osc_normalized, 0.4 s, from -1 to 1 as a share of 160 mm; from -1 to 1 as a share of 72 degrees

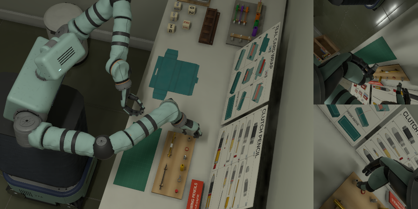R 737 -10 63, 0 0 -100, 100 8 0, 28, tips 12 19 104, 18 59 105, 4 60 105. L 521 -5 150, 89 -15 -42, 42 65 64, 10, tips 13 -27 104, 18 -49 105, 3 -49 105. Base. Camera 794 -969 1777, -11 52 -84, 97 24 2

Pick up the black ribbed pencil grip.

[0.000, -0.013, -0.003, 0.000, 0.000, 0.000, 0.31, 0.000, 0.000, 0.000, 0.000, 0.000, 0.000, 0.000, 0.000, 0.000, -0.002, -0.007, -0.002, 0.000, 0.000, 0.000, 1.00, 0.000, 0.000, 0.000, 0.000, 0.000, 0.000, 0.000, 0.000, 0.000, 0.000, 0.000, 0.000]
